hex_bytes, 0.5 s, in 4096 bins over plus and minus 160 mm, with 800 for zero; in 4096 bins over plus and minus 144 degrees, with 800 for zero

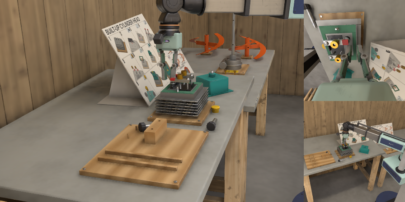R 39 336 1252, -4 99 -12, -94 0 34, 15. Base. Camera 446, -1 32 95, 100 4 0

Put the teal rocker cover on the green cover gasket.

4CF6D46317EE7E289BD79800800800
